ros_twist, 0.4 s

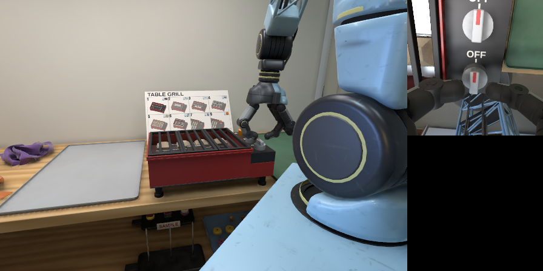R 313 -273 160, 4 3 -100, -65 -76 -5, 24, tips 0 -24 158, 30 123 159, 0 23 160, -30 119 162. Base. Camera 66 360 372, 57 -76 -30, -80 -60 0

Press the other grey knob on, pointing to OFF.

twist: {linear: {x: -0.032, y: 0.028, z: 0.165}, angular: {x: 0.00, y: 0.00, z: 0.00}}
gripper: {position: 0.054}
thumb: {thumb_x: 0.000, thumb_y: -0.030, thumb_z: 0.013}
index: {index_x: 0.000, index_y: 0.000, index_z: -0.001}
middle: {middle_x: 0.000, middle_y: 0.028, middle_z: 0.015}
ring: {ring_x: 0.000, ring_y: -0.003, ring_z: 0.003}
cmd_vel: {linear: {x: 0.000, y: 0.000}, angular: {z: 0.000}}
